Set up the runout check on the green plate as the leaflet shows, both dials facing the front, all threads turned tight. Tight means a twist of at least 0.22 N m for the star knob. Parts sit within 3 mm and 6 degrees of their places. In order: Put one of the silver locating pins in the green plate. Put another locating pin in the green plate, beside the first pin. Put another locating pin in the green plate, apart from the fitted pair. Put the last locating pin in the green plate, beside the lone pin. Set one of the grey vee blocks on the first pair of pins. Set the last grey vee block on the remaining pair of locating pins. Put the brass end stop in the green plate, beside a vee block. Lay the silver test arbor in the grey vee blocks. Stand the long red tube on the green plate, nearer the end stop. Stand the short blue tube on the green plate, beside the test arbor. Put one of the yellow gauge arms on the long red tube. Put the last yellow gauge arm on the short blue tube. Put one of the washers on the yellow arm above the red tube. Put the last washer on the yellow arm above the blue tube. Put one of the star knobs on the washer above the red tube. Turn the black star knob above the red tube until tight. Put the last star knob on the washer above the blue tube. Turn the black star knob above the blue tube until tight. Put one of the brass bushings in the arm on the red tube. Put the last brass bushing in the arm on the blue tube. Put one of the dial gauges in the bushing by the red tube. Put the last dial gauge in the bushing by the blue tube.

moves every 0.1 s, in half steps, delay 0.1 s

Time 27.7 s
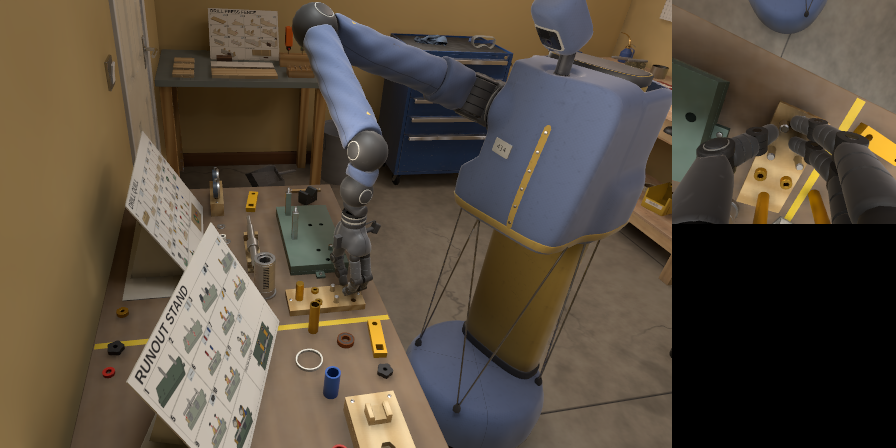C532 R524700499502600496555496417010t500483677i515516678m485515678e494565596

Rt500505500i500494500m500495500
Rt500501500i500499500m500495500
Rm500495500
Rt500503499i500496499m500499500
Rt500506498i500493498m500499499
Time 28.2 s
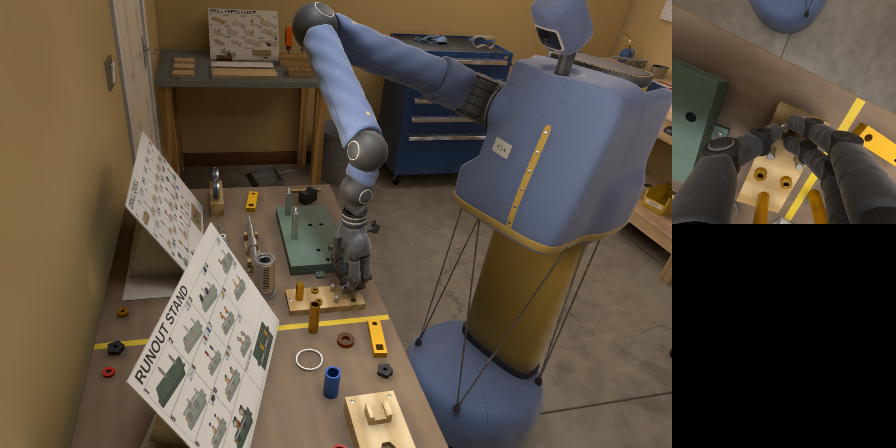C532 R524700499502600496555496417003t500485677i515514679m485509678e494565596

hold
Rm500499499
Rt500505498
hold
hold
R503482500
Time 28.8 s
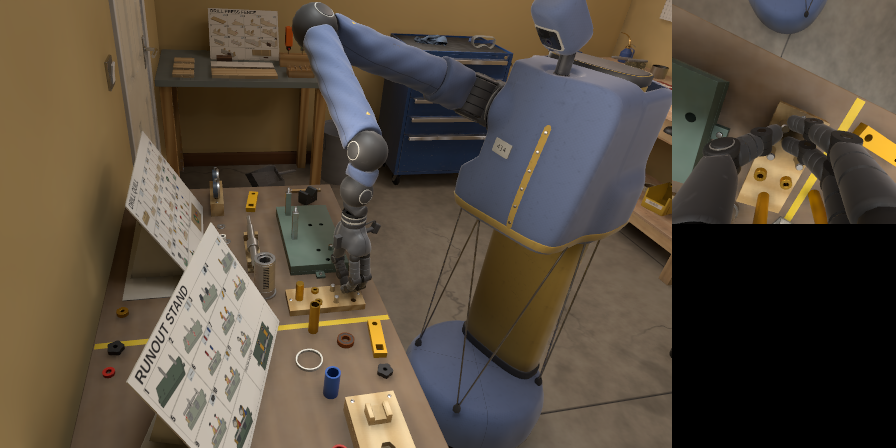C532 R524700499502600496555496417001t500487677i515513679m485508677e493565596

R503464500e508478507
R503450500
R499444506500502500500
R486438527500504500500
R472436551501506502500
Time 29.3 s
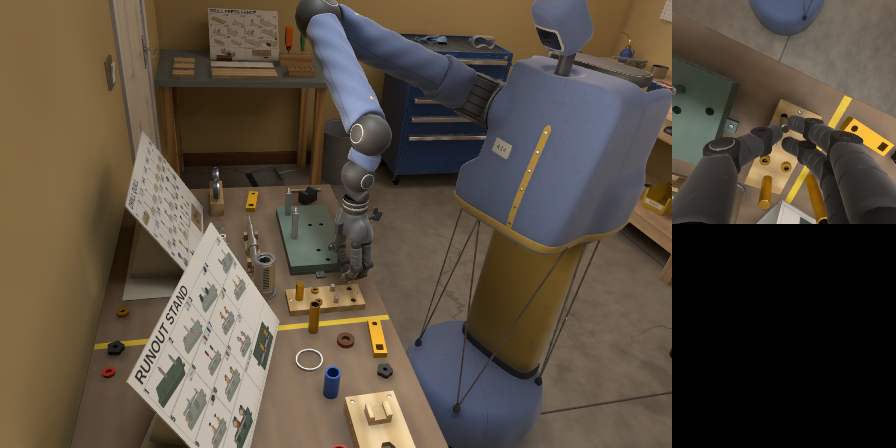C532 R521686503502600496553495416001t500487677i515513679m485508677e495558602

R462444571500510500500e498472587
R454460583500512500500e495482599
R450482591502514499500e489502601
R450502591502516499500e486518598
R452520584501514502500e488526587
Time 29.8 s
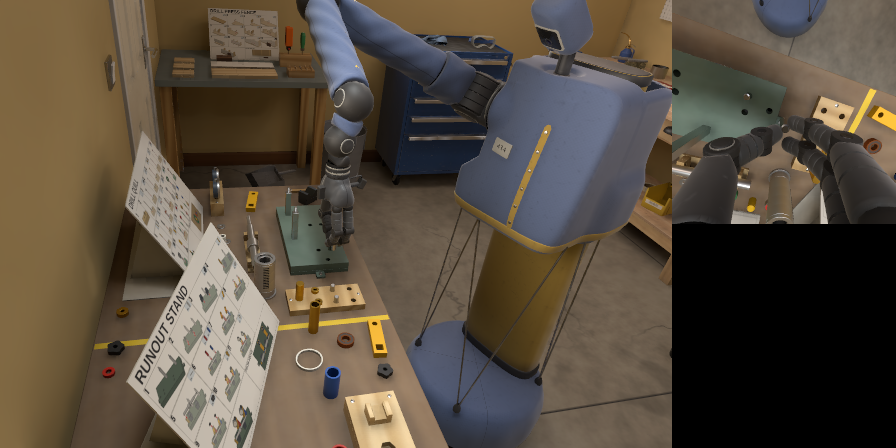C532 R510680524502600495544495410001t500487677i515513679m485508677e493555629

R459532574501510502500e489530573
R476542547e488532543
R490544523501502502500e487530513
R499528506
hold
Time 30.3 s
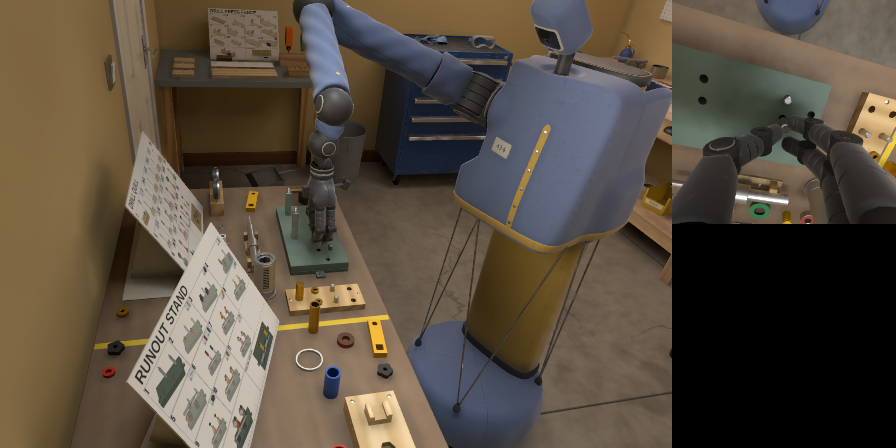C532 R503690535501600495539495408001t500487677i515513679m485508677e491562639

hold
hold
R498500501497500493500
R497504503493500488500
R497506503495500491500
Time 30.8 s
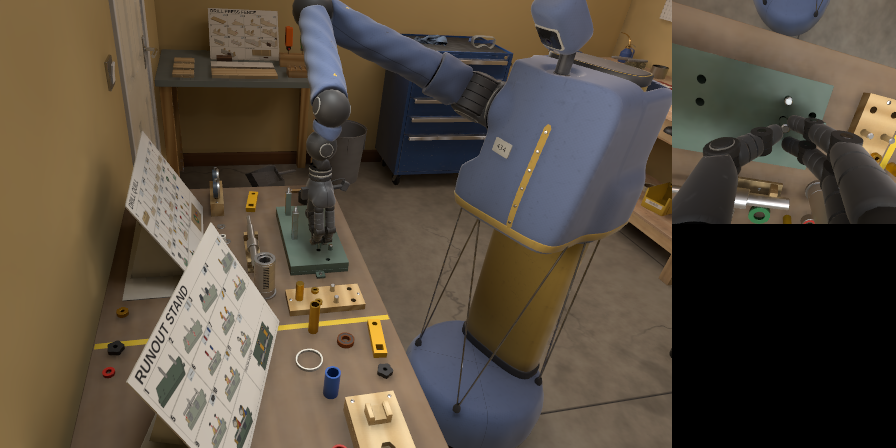C532 R502691536506600492539491408001t500487677i515513679m485508677e490564642

R500504500497500497500
R503504497
R504506499
R504510499
R503514500
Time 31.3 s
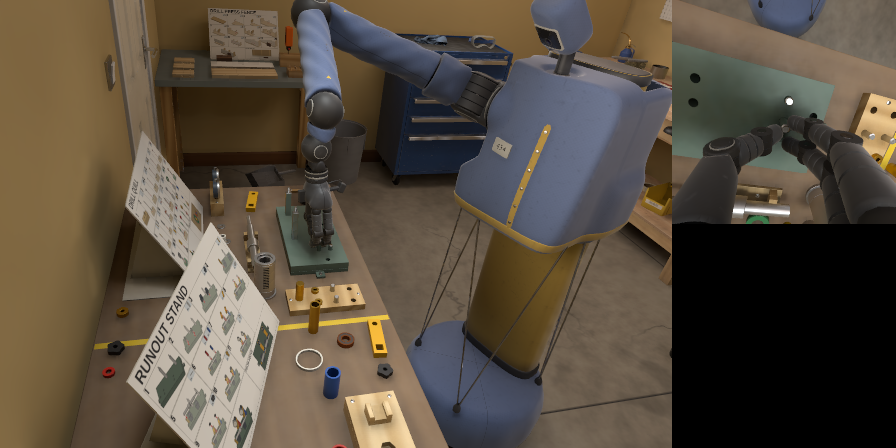C532 R502693535507599492539490408001t500487677i515513679m485508677e489566643

R503514500
R502512499
Rt500504499i500493497
R503500500
hold
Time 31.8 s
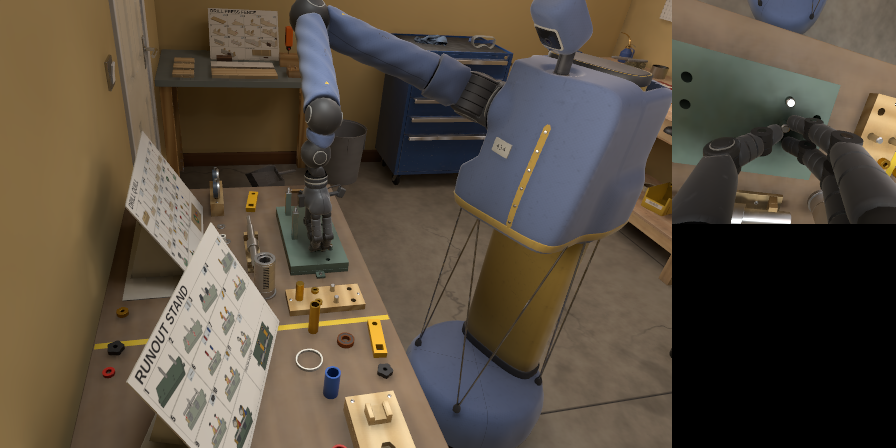C532 R502696535507599492539490408001t500487677i515513679m485508677e489568642

hold
Rt500502499i500496499
Rt500499500i500499500
Rt500498500i500501500m500502500
Rt500497500i500502499m500503500
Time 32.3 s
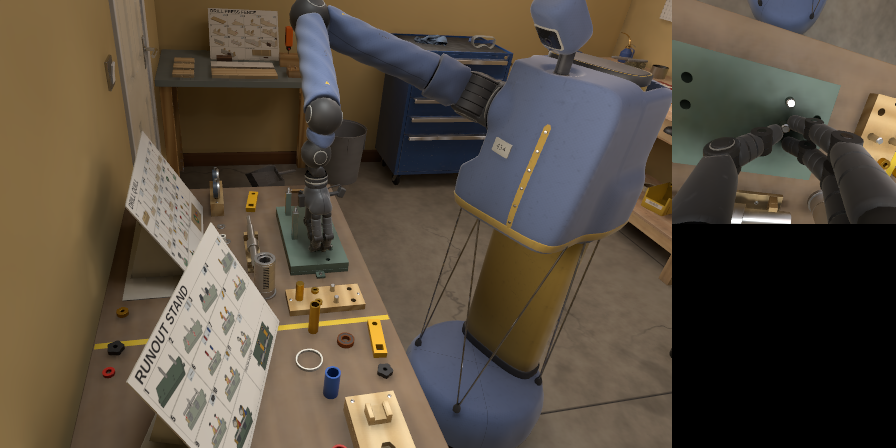C532 R502696535507599492539490408002t500487677i515515680m485508677e489568642

Rt500496500i500503499m500505500
Rt500493500i500505499m500507500
Rt500493501i500504500m500507501
Rt500494500i500502499
Rt500495501m500503501
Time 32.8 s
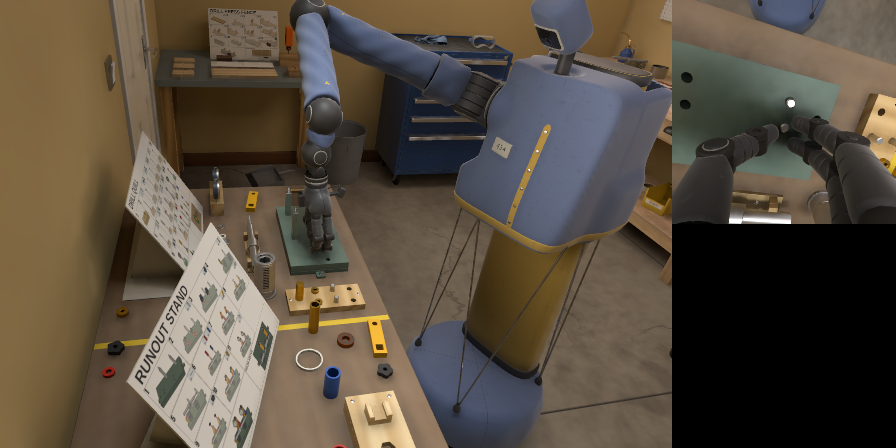C532 R502696535507599492539490408015t500480676i515519678m485517677e489568642

Ri500499500
R502482499t500496500i500501500m500502500
R502452499t500496500e510474510
R508434481500498500500t500500501e513462494
R517438451501492502500t500502500e510466458
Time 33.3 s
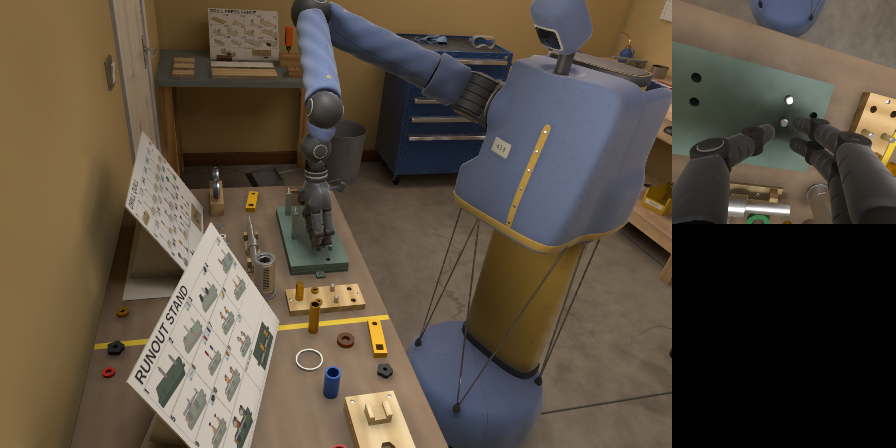C532 R503688534507599492539490409021t500476677i515520678m485519678e490563643

R523460423503486503500t500503500e507472423
R526482407503482503500e505482401
R528496403503480503500e507486394
R528498403501478504500
R528496403501478504500
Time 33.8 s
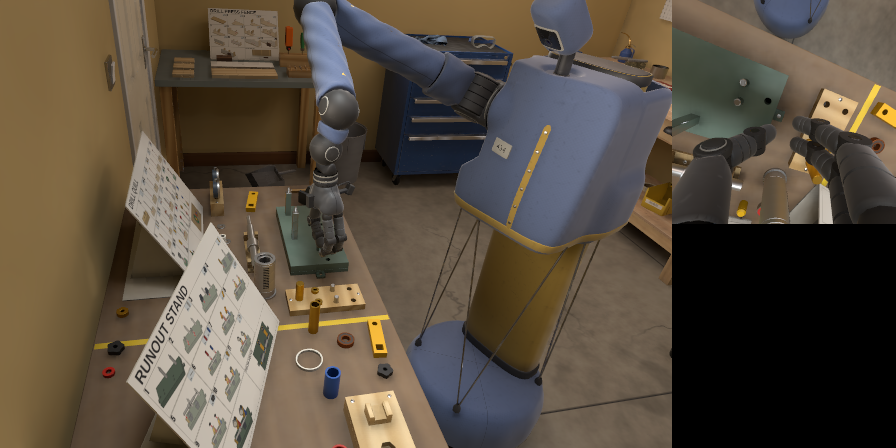C532 R509683511505600495554493416018t500479677i515520678m485519678e493557616

R528500403501480504500e517498394
R527508406501480504500e520502397
R525516413500482503500e520510404
R519528434500488503500
R511540463
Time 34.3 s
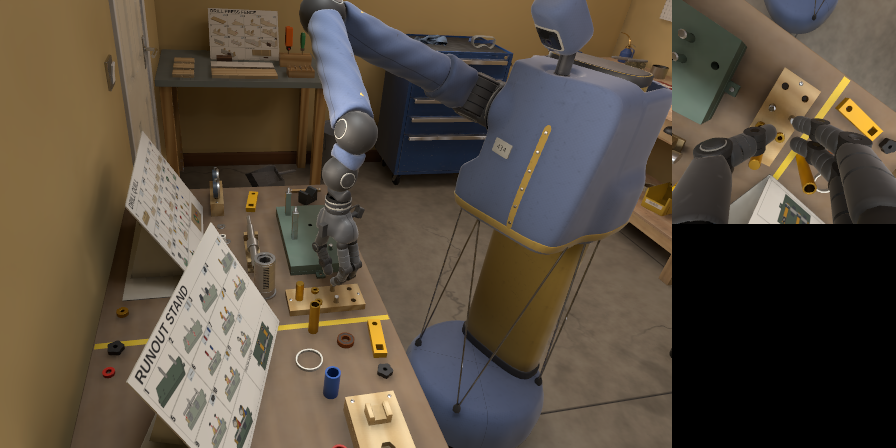C532 R515687487503600498568496426018t500479677i515520678m485519678e499558590

R507536487498498501500
R503516497
hold
hold
hold
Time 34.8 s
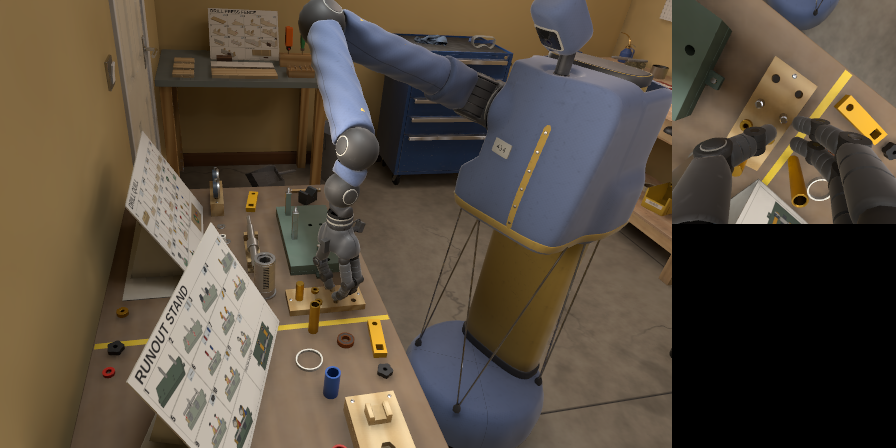C532 R515692485503600497568496427018t500479677i515520678m485519678e498561587

R503506500
R504514502
R504526502
R503532500
R503526500
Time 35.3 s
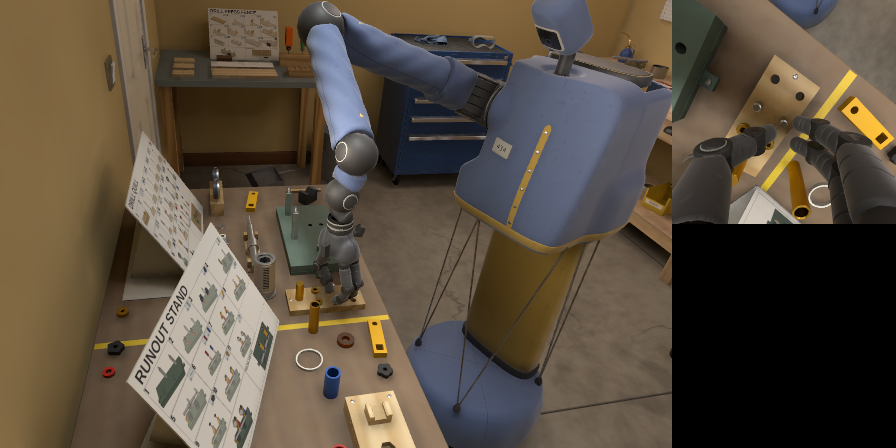C532 R516698485503600497568496427018t500479677i515520678m485519678e497565586

R503514500
hold
hold
Rt500504500i500496500m500497500
Rt500505500m500496500
Rt500505500i500496500m500496500
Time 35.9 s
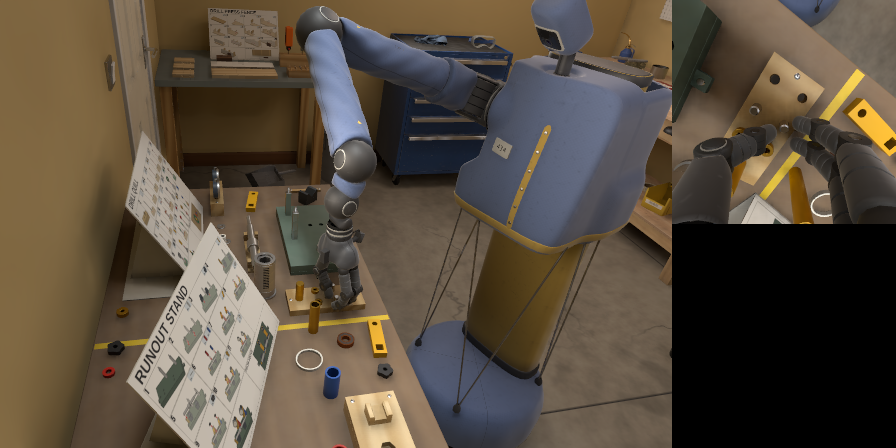C532 R516700486503600497568496427015t500481677i515518678m485518678e496566586

Rt500505500i500495500m500496500
Rt500505500m500496500
Rt500505500i500495500m500496500
Rt500499500i500500499m500496500
Ri500500499m500496500
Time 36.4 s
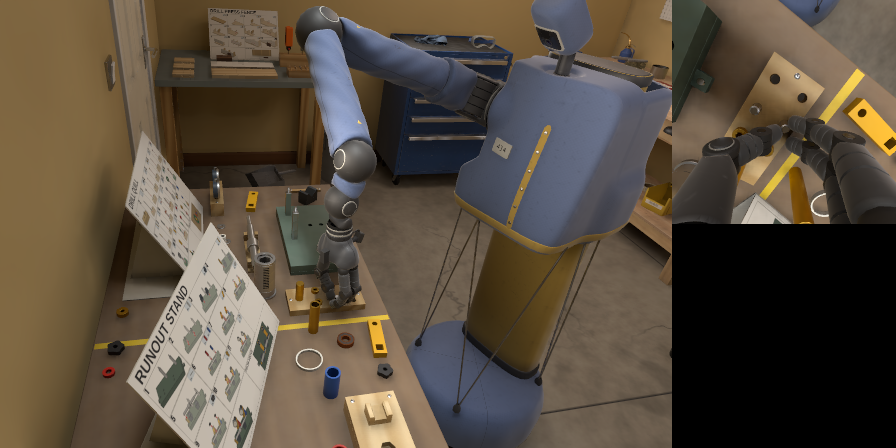C532 R516700486503600497568496427004t500487677i515514679m485512678e496566586

Rm500496500
Rt500504499i500498500m500500499
Rt500507498i500496499m500499499
Rt500506498
Ri500495499
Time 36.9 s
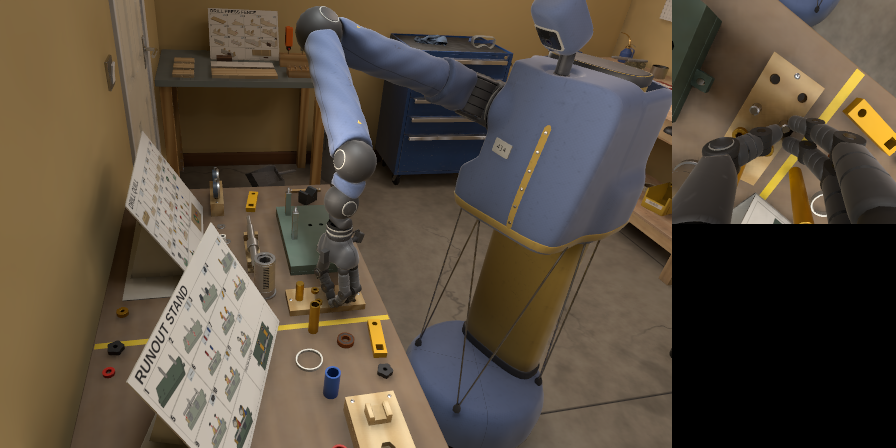C532 R516700486503600497568496427001t500488676i515515678m485509677e496566586

Rt500503499i500495498
hold
hold
R503482500e504488502
R503464500
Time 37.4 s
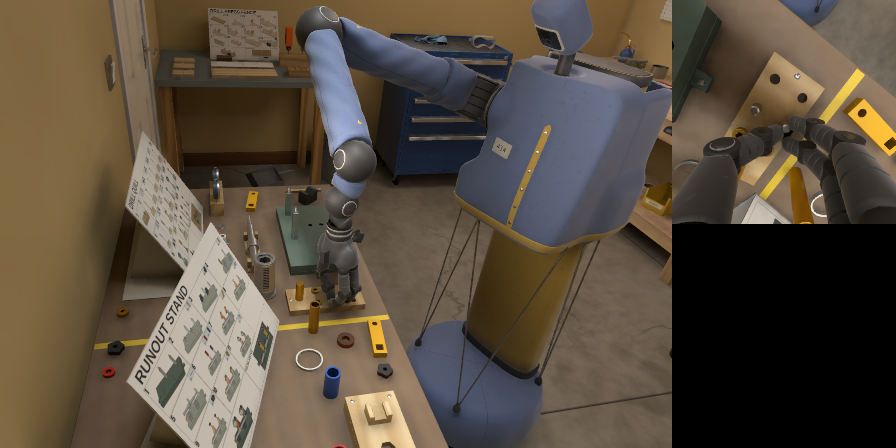C532 R516699486503600497568496427001t500488676i515514678m485508677e497565586

R503452500
R502450506
R499442524
R496438547e498464558
R491440579e494462585
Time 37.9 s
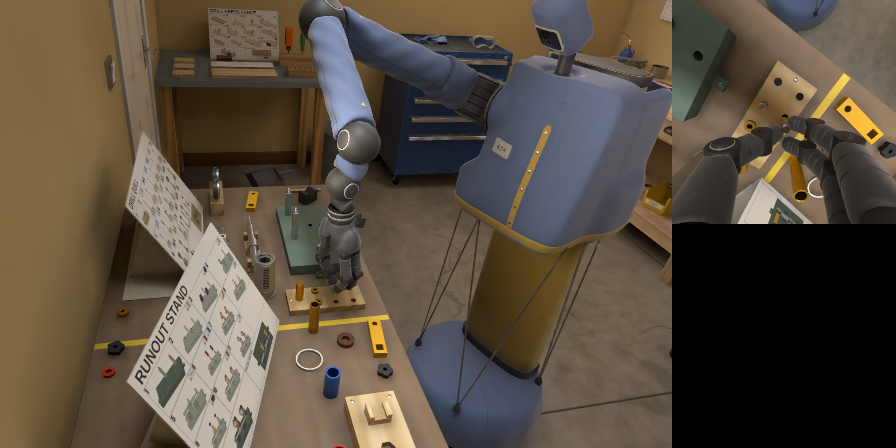C532 R515685491503600496568496427001t500488676i515514678m485508677e498556595

R488450607e490470608
R485462622e487482624
R483472626e489490627
R483476629e494494630
R486480629502500499500e500500634
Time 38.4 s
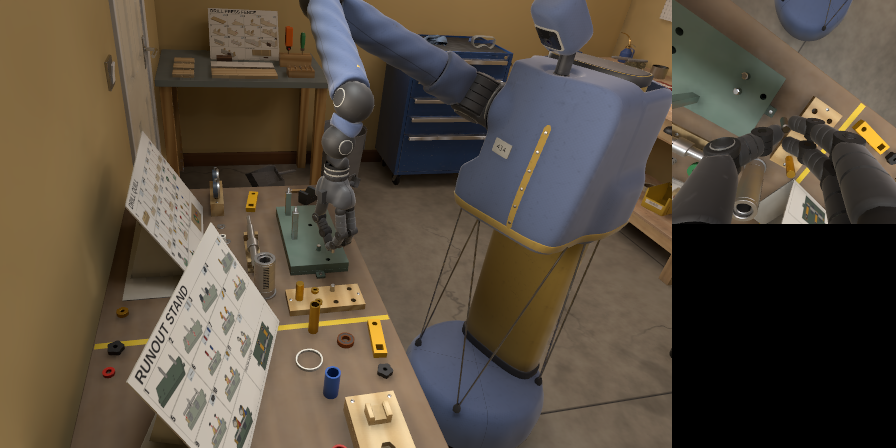C532 R511676519502600496568495427001t500488676i515514678m485508677e496550628

R486488629e501510632
R485500628e503520628
R485522622e503534618
R486540614e502546611
R490548596e501548591
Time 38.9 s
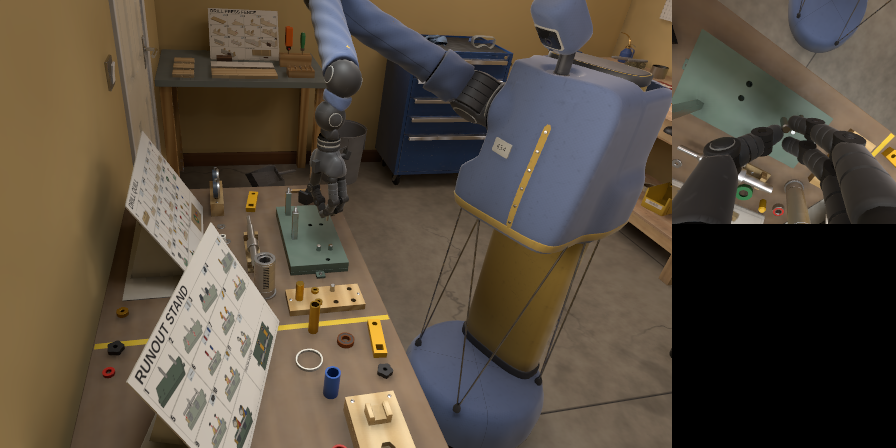C532 R506677554503600495568495427001t500488676i515514678m485508677e497557663

R492550576
R496550547e490556542
R500544523e483560524
R502526509e488544510
Re496518508
